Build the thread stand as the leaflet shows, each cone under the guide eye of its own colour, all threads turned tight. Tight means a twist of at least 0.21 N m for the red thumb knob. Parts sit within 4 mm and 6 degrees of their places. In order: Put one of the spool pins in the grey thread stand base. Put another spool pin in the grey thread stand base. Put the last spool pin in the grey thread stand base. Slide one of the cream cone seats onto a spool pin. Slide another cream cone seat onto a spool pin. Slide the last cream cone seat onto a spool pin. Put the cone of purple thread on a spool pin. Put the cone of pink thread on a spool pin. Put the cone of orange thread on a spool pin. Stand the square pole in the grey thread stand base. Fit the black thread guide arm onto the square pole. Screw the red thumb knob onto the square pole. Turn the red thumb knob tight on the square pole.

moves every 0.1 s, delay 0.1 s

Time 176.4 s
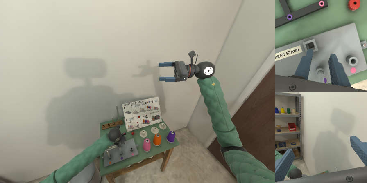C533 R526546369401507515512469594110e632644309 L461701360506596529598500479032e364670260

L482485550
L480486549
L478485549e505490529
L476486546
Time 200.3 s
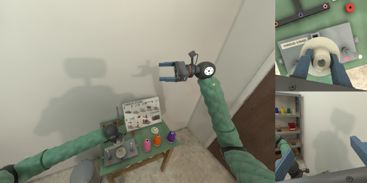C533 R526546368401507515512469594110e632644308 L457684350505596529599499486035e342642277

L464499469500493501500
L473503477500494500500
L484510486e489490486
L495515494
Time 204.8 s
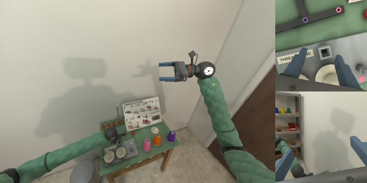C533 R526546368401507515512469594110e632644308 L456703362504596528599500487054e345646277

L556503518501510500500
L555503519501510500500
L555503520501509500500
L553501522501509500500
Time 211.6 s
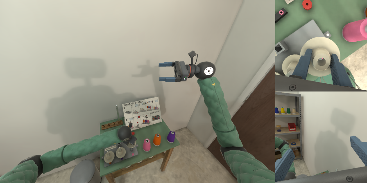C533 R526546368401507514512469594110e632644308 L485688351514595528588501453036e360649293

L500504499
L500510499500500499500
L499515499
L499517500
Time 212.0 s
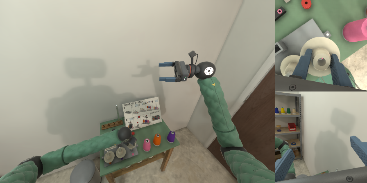C533 R526546368401507515512469594110e632644308 L485691351515595528588500453036e360650292

L499526499
L499534499
L499536498
L500531499
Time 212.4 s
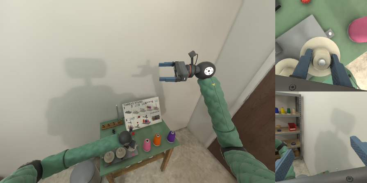C533 R526546368401507515512469594110e632644308 L485703351515595528588500453036e360653288

L499525499501500500500
L499516499
L499507499
hold
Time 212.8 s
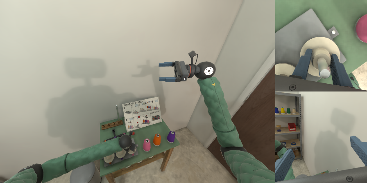C533 R526546368401507515512469594110e632644308 L485713352515595528588500453036e361656285

hold
L500500499500500500518
hold
hold
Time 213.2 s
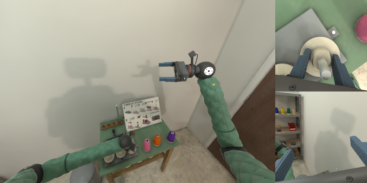C533 R526546368401507515512469594110e632644308 L485713352515595528588500453052e361656285

hold
L499494498
L500485498
L502472500
L507460503500501500500e504490519
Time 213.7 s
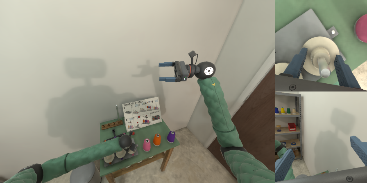C533 R526546368401507515512469594110e632644308 L485711351515595528588500453054e361656286

L516455507500502500503e512491527
L529458511500503500500
L539469514499504500507
L546479517500505500500
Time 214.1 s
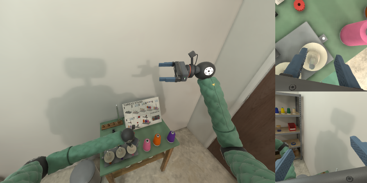C533 R526546368401507515512469594110e632644308 L492695354516595528587500450057e366653295

L551489518500505500504
L552494517500505500500
L552495516500505500503
L552496513500505500500
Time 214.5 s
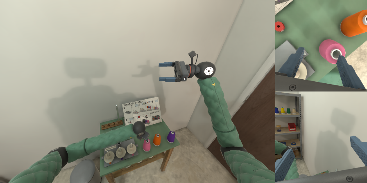C533 R526546368401507515512469594110e632644308 L512689362517595526583500444065e384655308

L554497511500505499504
L553499509500505499500
L554499508500505500503
L555499507501505500500
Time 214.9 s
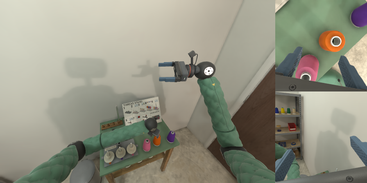C533 R526546368401507515512469594110e631644308 L534689367519595524579500439072e404655317

L554500505501504499503
L554500505500504499500
L554498507500504500500
L550498509500503500500
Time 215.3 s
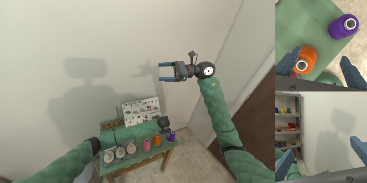C533 R526546368401507515512469594110e631644308 L557689370521595523575500434078e425654323

L542499510501502499500
L529499510501501499500
L517498508500501500503
hold
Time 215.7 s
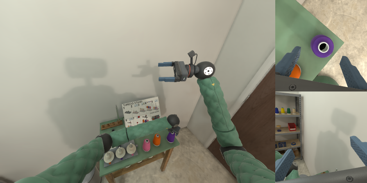C533 R525546368401507515512469594110e630644308 L575690374522595523573500431078e442650327

hold
L498499499501500499500
L499498499
hold
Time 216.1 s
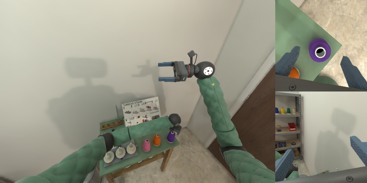C533 R525546368401507515512469594110e630644308 L577689376522595522572500431081e444650327

hold
hold
hold
hold
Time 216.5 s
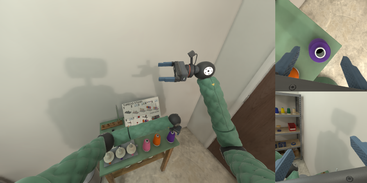C533 R525546368401507515512469594110e630644308 L577689376522595523572500431081e444650327

hold
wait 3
L500505500
L500512500
L501521501
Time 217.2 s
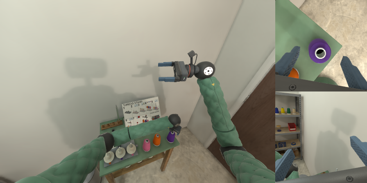C533 R525546368401507515512469594110e630644308 L577691376522595523572500431081e444650327

L502526502499500501500
L502525502
L501520500500499500493
L499517499e507507493
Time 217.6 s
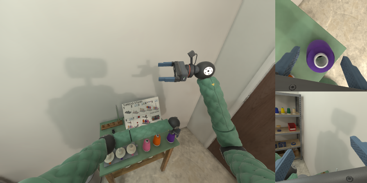C533 R525546368401507515512469594110e630644308 L578701377521595522572500431081e446652325

L499514499
L499507499
L499501500500500500495
hold
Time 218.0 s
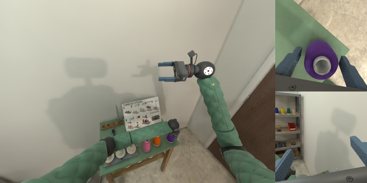C533 R525546368401507515512469594110e630644308 L578707377521595522573500431069e447654323

L499498499500500500493
hold
L499498499501500500493
hold
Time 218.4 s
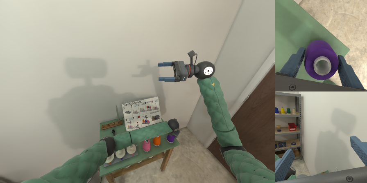C533 R525546368401507515512469594110e630644308 L578707377521595522573500431058e447654323

L499498499500500500493
hold
hold
hold
L499488499
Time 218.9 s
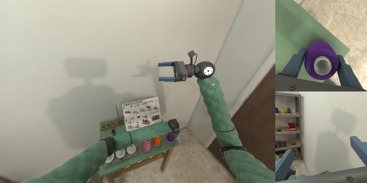C533 R525546368401507515512469594110e630644308 L578707377521595522573500431058e447654323

L499477499
L497461499
L492451497
L484444495500499500500
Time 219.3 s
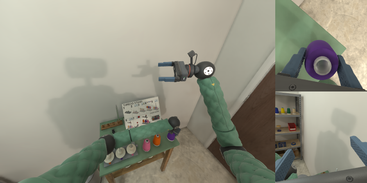C533 R525546368401507515512469594110e630644308 L577696377521595522573500432058e446652325

L475447493500497500500e484491509
L464454491500496500500
L457463489500495500500
L449474488500494500500
